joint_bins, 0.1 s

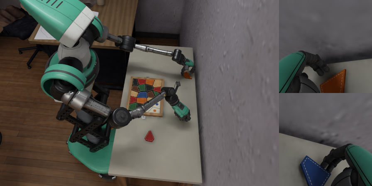R joints 61 16 -74 66 23 -76 82, 611 -82 38, 1 -1 -100, 89 -45 1, 43, tips 15 15 124, 24 74 125, 7 73 125, -10 40 60, -21 39 54. L joints 48 21 -34 56 11 -64 49, 660 289 32, 1 -1 -100, -87 -49 0, 56, tips 15 -11 124, 24 -82 126, 7 -83 125, -10 -40 66, -22 -39 60. Torso joints 349. Base. Camera 422 -808 1196, -6 60 -79, 100 9 0

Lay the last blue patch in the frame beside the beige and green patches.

127 135 125 151 127 121 128 76 128 128 128 128 128 128 128 128 128 128 129 127 128 129 127 128 128 128 128 128 128 128 151 128 128 128 128 128 128 128 128 128 128 128 128 128 128 128 128 128 128 128
